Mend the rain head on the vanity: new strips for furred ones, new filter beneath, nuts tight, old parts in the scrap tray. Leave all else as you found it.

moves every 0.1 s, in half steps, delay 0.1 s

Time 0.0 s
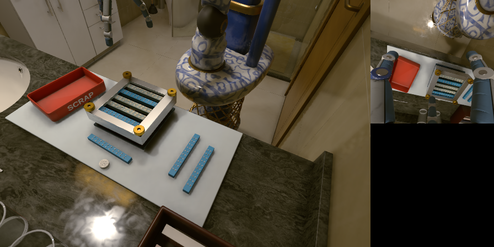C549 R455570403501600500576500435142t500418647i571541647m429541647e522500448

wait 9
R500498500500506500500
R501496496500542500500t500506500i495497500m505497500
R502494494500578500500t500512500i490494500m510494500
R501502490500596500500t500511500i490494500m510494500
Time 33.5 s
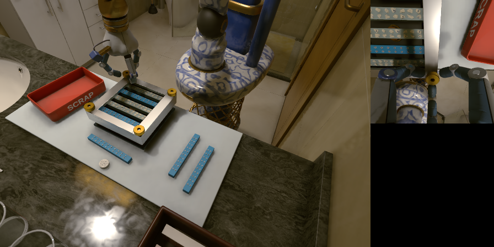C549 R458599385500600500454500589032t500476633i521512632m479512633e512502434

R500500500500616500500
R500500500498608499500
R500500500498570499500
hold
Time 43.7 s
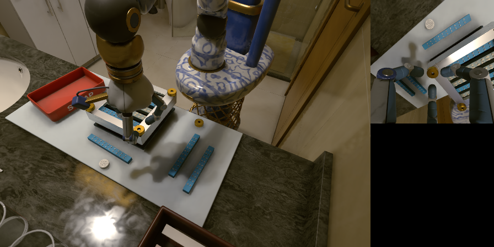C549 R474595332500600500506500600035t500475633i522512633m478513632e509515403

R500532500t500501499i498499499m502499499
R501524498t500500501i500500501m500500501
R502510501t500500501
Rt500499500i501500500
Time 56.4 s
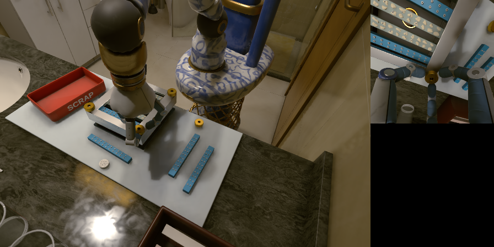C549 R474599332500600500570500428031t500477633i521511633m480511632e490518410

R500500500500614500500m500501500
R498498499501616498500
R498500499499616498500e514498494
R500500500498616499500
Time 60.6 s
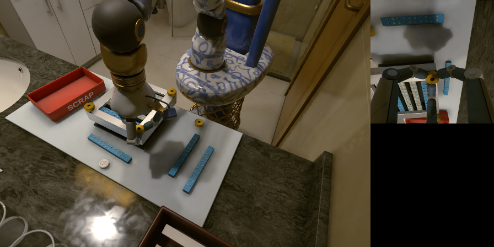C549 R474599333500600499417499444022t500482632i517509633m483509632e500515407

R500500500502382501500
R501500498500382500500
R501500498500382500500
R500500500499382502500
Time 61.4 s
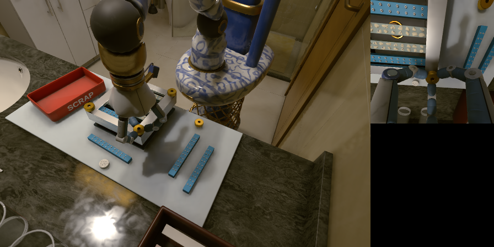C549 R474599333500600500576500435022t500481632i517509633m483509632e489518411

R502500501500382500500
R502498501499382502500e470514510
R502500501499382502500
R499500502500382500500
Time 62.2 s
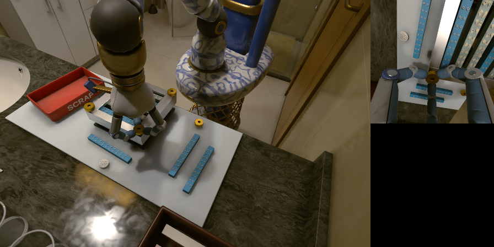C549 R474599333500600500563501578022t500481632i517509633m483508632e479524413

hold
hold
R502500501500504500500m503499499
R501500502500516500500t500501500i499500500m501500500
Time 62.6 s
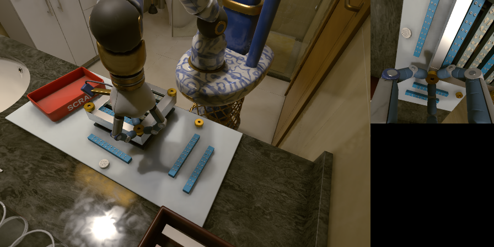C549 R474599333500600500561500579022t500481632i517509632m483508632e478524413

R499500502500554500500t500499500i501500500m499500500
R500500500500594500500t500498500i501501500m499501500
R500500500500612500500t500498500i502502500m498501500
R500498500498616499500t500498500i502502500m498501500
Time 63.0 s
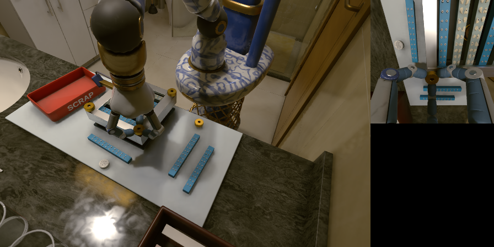C549 R474599333500600500591500542025t500479633i518509633m482510633e481522413

R500498500499616498500t500498500i503502500m497501500
R500500500501616498500t500498500m498501500
R500500500501614498500m499501500
R500498500500614500500t500499500
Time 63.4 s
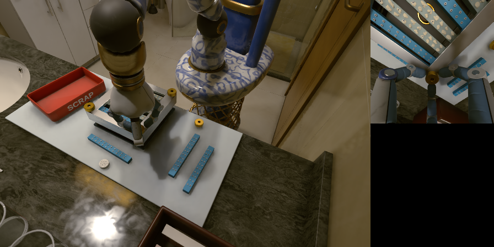C549 R474599333500600500587500450031t500477633i521511633m479511633e489519411

R498498499500616500500i500501500m500501500e518492495
R499500498500616500500
R500500500501614498500
R500500500498614499500
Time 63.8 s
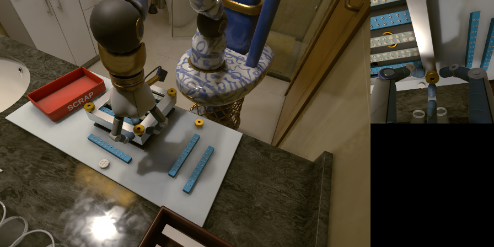C549 R474599332500600500520500402032t500476632i521512633m480512633e493517409

R500500500498616499500
R500500500500616500500
R500498500501614498500
R500498500501614498500
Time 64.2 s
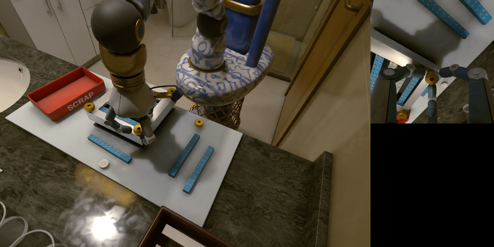C549 R474599332500600500448500415032t500476633i521512633m480512633e497516408

R500500500498616499500
R500500500500616500500
R500500500500616500500
R498500499500616500500
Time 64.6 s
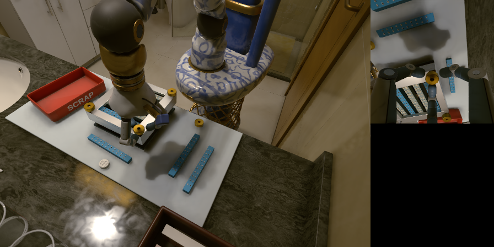C549 R474599332500600500400500493032t500476633i521512633m480512633e502515406

R500500500498614499500
R500498500498614499500
R500500500500616500500e510500495
R500500500500616500500
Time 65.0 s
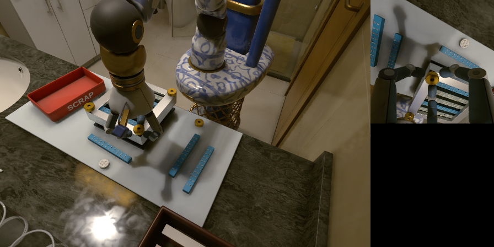C549 R474599332500600500429500570032t500476633i521512633m480512633e505515404

R498500499500614500500
R500498500498608499500
R500500500498568499500
R500500500500526500500
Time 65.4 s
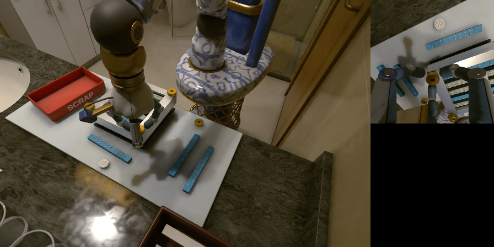C549 R474599332500600499492501600032t500476633i521512633m480512633e508515403

R500500500
hold
Rt500503500i497498500m503499500
Rt500505500i495497500m505497500
hold
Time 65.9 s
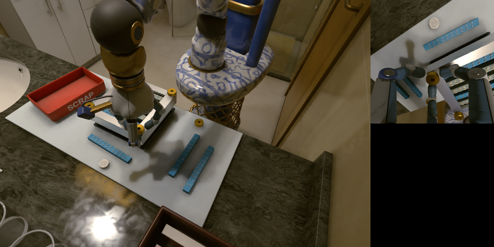C549 R474599332500600500494500600030t500477633i520512633m480512633e508515403

Rt500504500i495497500m500500499
Rt500503500i500500499
Rt500499500i498499499m503498499
Rt500500498i496498497m506496497
Rm506497498
R500498500500492500500t500501499m504498498
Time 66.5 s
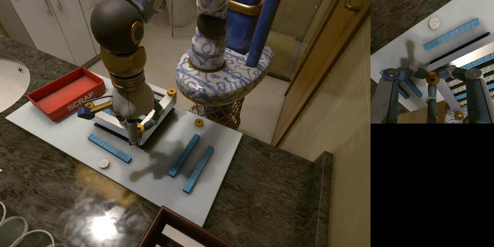C549 R474599332500600500494500600023t500481632i516509633m482510633e508515403

R500498500500452500500m504498498
R500498500500408500500i496498498m505497498
R498498499500386500500m504498498
R500498500500384500500m505499498
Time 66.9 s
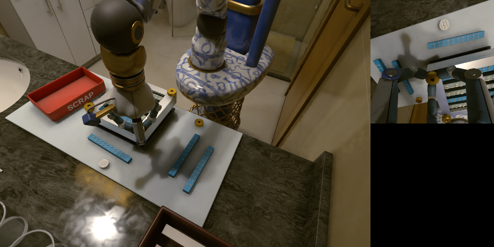C549 R474599332500600500451500587022t500481632i516510633m482509633e506515404

R500500500500384500500t500502499i496496497m506499497
R500498500500382500500
R500498500500382500500
R500498500500382500500
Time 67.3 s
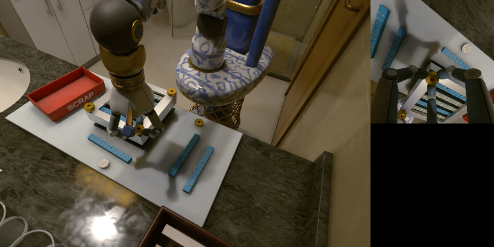C549 R474599332500600500405501531022t500481632i516509632m483509633e503515405

R500498500500382500500
R500498500500382500500
R500498500500382500500
R500498500500384500500
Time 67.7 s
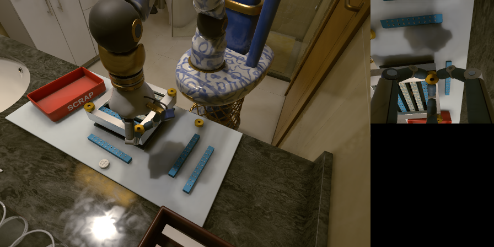C549 R474599332501600500421501438022t500481632i516509632m483509633e498516407

R500498500499384502500e474506509
R500498500499382502500
R500498500500382500500
R500498500500382500500
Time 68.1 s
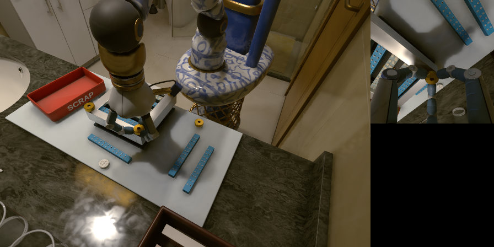C549 R474599332500600500485500401021t500481632i516509632m483509633e494517409

R500498500500384500500
R500498500500384500500
R500498500500382500500
R500498500500382500500
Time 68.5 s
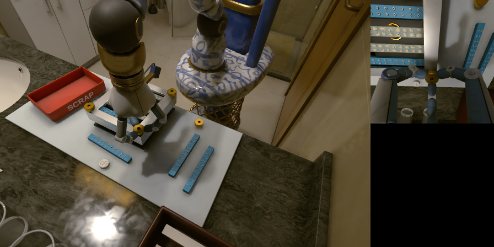C549 R474599332501600500573500432021t500481632i516509632m484509632e489519410

R500498500499382502500
R499498502500382500500i496496497m504499498
R499498502500382500500e468514509
R500498500500384500500
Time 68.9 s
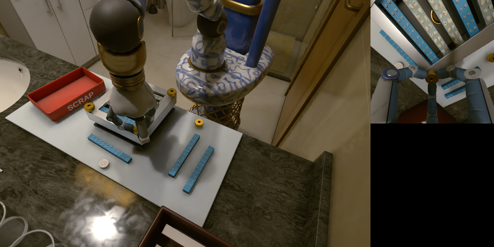C549 R474599333500600501599500512022t500481632i516509633m484509632e483521412

R500498500500384500500
R500500500500390500500
R500498500498430499500
R500498500498474499500
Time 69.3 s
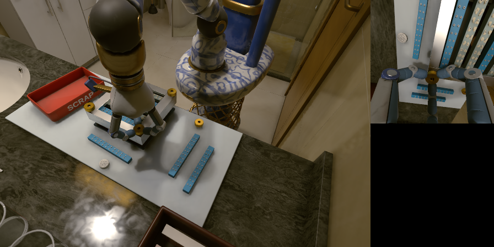C549 R474599333500600501566499575022t500481632i516508633m484509633e479524413

Rt500502499i497497498m503499499
Rt500501499m502499499
Ri498498499
R500498500500506500500t500501500i499499500m501500500
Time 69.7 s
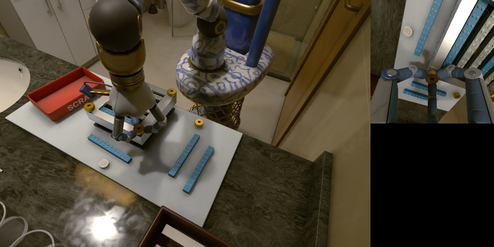C549 R474599333500600500557500582022t500481632i517508633m484509633e478524413

R500500500500516500500t500499500i500500499m500501500
R500500500500552500500i501501500m499501500
R502500501502590501500t500498499i502501499m498501499
R502500501502610499500t500497500m497501500
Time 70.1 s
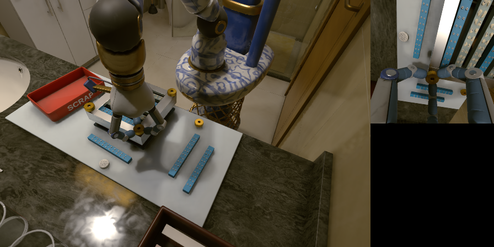C549 R474599333500600500583500556025t500479632i518509633m482511633e481522413

R500498500501614498500t500497500i502502500m497501500
R500498500500614500500i503502500
R500498500500614500500i502502500e522490496
R500500500500614500500
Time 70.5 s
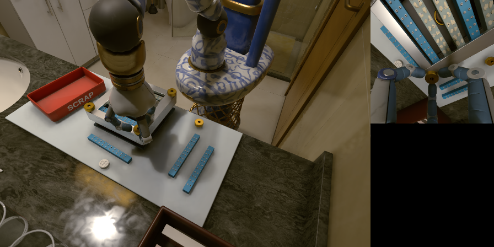C549 R474599333500600500599500486031t500476632i520511633m480512633e485520411

R498500499500614500500t500500501
R500500500500614500500
R500500500500614500500
R500500500501614498500
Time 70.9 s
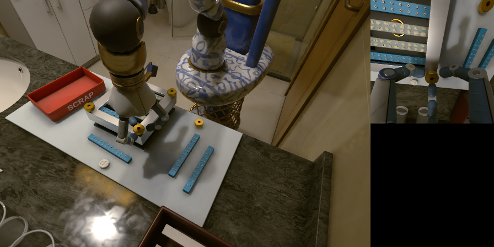C549 R474599333500600500546500411032t500476633i521512633m480512633e492517410

R500498500501614498500
R500498500500614500500
R500500500500614500500
R500500500500614500500
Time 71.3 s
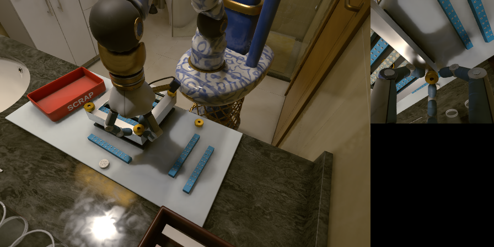C549 R474599332500600500465500406032t500476633i521512633m480512633e496516408

R499500502500614500500
R500500500500614500500
R500500500500612500500
R500500500500612500500e512498495
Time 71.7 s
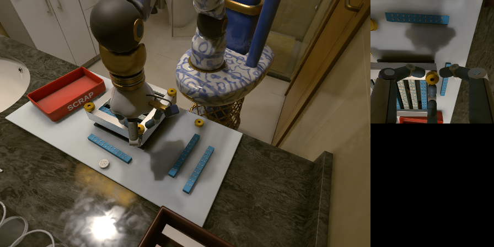C549 R474599332500600500411500454032t500476633i521512633m480512633e500516407

R500500500500614500500
R500500500500614500500
R500498500500614500500
R500498500500614500500
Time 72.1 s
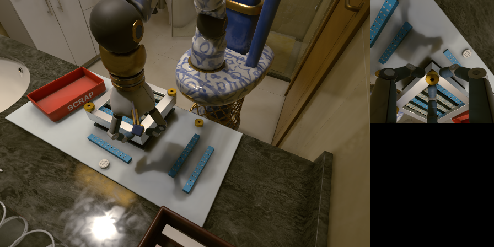C549 R474599332500600501406500535032t500476633i521512633m480512633e503515405

R500500500500614500500
R500500500500614500500
R500500500500606500500
R500500500500568500500
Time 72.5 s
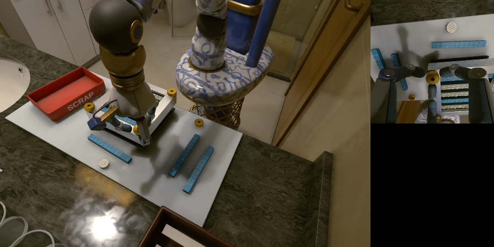C549 R474599332500600500472500596032t500476633i521512633m480512633e508515403

hold
R500500500500504500500
hold
hold
Rt500503500i497499500m503498500
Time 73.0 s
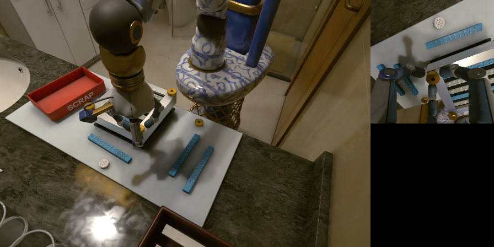C549 R474599332500600500483500599032t500476633i521512633m480512633e508516403

Rt500505500i496498500m505497500
Rt500505500i496498500
Rt500504500i496498500m505497500
Rt500504500i500500499m500500499
Rt500500498i498499498m503498497
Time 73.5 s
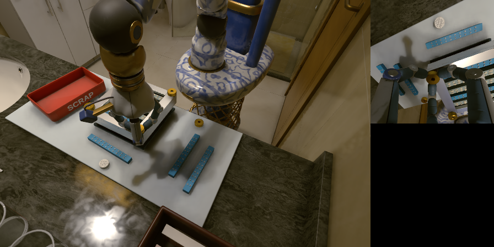C549 R474599332500600500483500599023t500482633i518510633m483510634e508515403

Rt500501497i494497496m506497495
Rt500502498m507496496
R500498500500492500500
R500498500500452500500t500502499m506497497
R500498500499410502500
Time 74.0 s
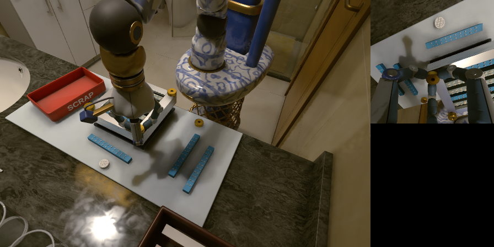C549 R474599332500600501477499597022t500482632i517510632m484509632e507515403

R500498500499388502500
R500498500500384500500m507498497
R500498500500384500500
R500498500500384500500
